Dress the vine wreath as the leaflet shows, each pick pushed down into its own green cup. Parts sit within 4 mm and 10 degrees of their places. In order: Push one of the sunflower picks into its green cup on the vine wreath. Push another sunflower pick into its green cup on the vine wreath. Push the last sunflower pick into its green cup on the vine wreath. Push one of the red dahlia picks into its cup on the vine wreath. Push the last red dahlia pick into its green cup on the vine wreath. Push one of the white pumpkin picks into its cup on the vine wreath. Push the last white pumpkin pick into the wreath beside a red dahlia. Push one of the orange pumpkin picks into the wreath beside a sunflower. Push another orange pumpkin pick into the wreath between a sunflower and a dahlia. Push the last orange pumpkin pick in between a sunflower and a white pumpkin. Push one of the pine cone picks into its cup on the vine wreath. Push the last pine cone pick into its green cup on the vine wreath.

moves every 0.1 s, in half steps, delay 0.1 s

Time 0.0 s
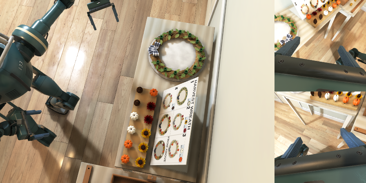C569 R388823338570564532543497410110e318839275 L457811462531563429407507465110e393832519

hold
R500496500 L500496500
R500484500e500484500 L500484500e500484500
R500468500e498468500 L500468500e500468500
R500456500e500456500 L500456500e500456500
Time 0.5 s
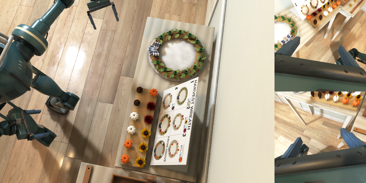C569 R388821338570564532543497410110e319838274 L457808462531563429407507465110e393830519

R500448500e506450499 L500448500e502450500
R500452500e506456499 L500452500e502454500
R500460500e502462500 L500460500e502460500
R500464500e498464500 L500464500e500464500
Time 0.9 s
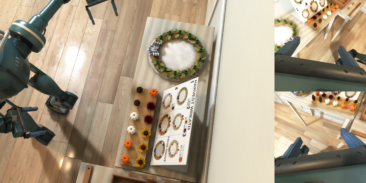C569 R388810338570564532543497410110e320828274 L457798462531564429407507465110e394820519

R500462500e500462500 L500462500e500464500
R500462500e500462500 L500462500e500462500
R500464500e498464500 L500464500e500462500
R500466500e498466500 L500466500e498466500
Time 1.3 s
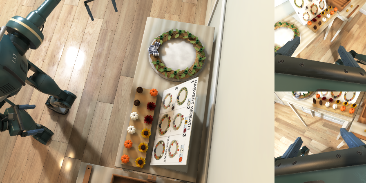C569 R388802338570564532543497410110e320819274 L457790462531564429407507465110e394812519

R500474500e492470500 L500474500e496472501
Re493484503 L500488500
R500498500
hold
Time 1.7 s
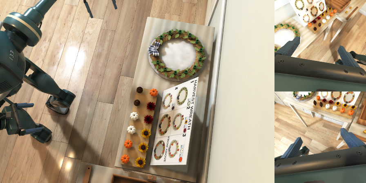C569 R388798338570564532543497410110e318813275 L457785462531563429407507465110e393806519

hold
hold
hold
R500500500 B502503497
B506508493
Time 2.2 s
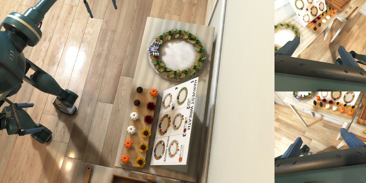C569 R388798338570564532543497410110e319814275 L457785462531563429407507465110e393806519

B511515488
B515521483
B518525479
B522528475
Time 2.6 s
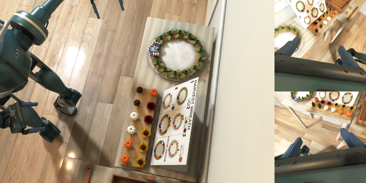C569 R393798339571564529539497408110e321814278 L467785460528563428405507469110e403806520

B524532473
B526534471
B526534470
B526534470
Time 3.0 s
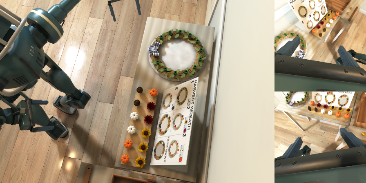C569 R404798341573564523532497405110e326814285 L487786455522563426403507477110e428806519

B525533472
B523531474
B521528476
B517523479
